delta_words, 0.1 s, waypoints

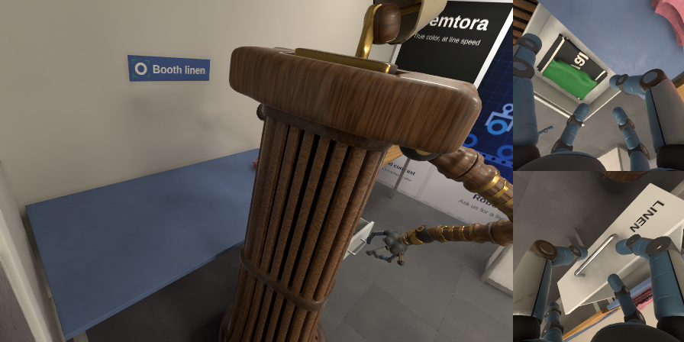R 762 921 1031, -40 81 43, -52 -59 62, 54, tips 0 -37 179, 50 0 179, 0 37 179, -129 0 171. L 519 692 1388, 0 100 1, -66 0 75, 55, tips 0 37 179, 116 0 177, 0 -37 179, -50 0 179. Base. Camera 1703, 7 47 88, 99 -14 0

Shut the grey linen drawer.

R right 13 down 65 away 4 tipaway 4 ccw 1 tipleft 2 open 1i500500500m500500500r499500499 L left 37 up 15 near 4 ccw 3 close 1t500500500i500500500m500500500r500500500 B500500500
